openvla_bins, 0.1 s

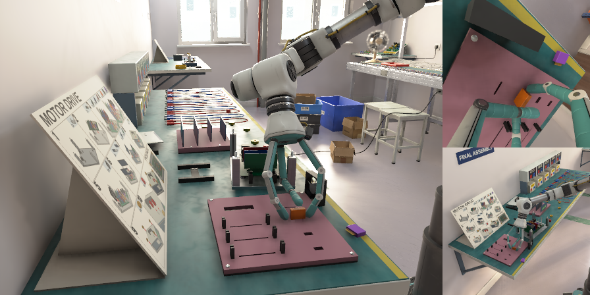R 144 128 684, 9 97 -22, 14 -23 -96, 45, tips 0 34 176, 23 13 199, -23 14 199. Base. Camera 361, -1 -95 -32

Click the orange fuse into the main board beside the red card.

128 123 126 128 128 128 66 128 128 128 128 128 128 128 128 128 128 128 128
